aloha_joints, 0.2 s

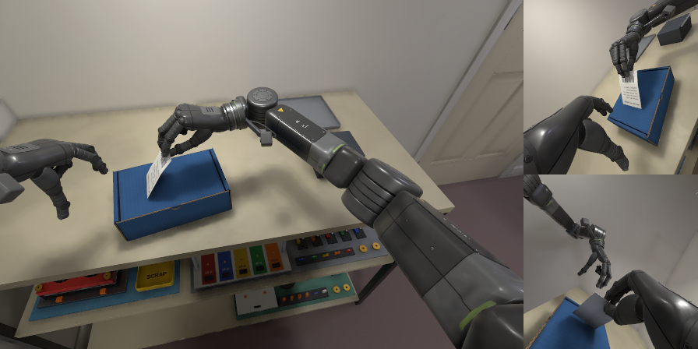R joints 72 12 -57 51 -40 69 96, 556 78 162, -13 75 -65, -11 64 76, 0, tips 15 42 124, 23 54 125, 6 52 126, -10 43 56, -22 42 51. L joints 104 70 -95 121 73 -50 29, 483 230 162, 13 -6 -99, -87 47 -15, 86, tips 15 4 124, 24 -95 126, 6 -98 125, -10 -40 66, -21 -39 59. Torso joints 238. Base. Head -13 42. Camera 119 -16 526, 66 -16 -73, -22 -98 2
[1.812, 1.224, -1.656, 2.110, 1.277, -0.872, 0.512, 0.89, 0.015, 0.004, 0.124, 0.024, -0.095, 0.126, 0.006, -0.098, 0.125, -0.010, -0.040, 0.066, -0.021, -0.039, 0.059, 1.250, 0.214, -1.002, 0.897, -0.701, 1.205, 1.682, 0.00, 0.015, 0.042, 0.124, 0.023, 0.054, 0.125, 0.006, 0.052, 0.126, -0.010, 0.043, 0.056, -0.022, 0.042, 0.051, 0.238, 0.000, 0.000, 0.000, -0.221, 0.727]

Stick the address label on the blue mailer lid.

[1.810, 1.067, -1.654, 1.927, 1.525, -0.921, 0.150, 0.76, 0.015, -0.003, 0.124, 0.024, -0.091, 0.126, 0.006, -0.093, 0.125, -0.010, -0.040, 0.066, -0.021, -0.039, 0.059, 1.219, 0.220, -0.998, 0.845, -0.695, 1.250, 1.620, 0.00, 0.015, 0.055, 0.119, 0.022, 0.048, 0.123, 0.006, 0.044, 0.121, -0.010, 0.043, 0.056, -0.022, 0.042, 0.051, 0.238, 0.000, 0.000, 0.000, -0.221, 0.727]
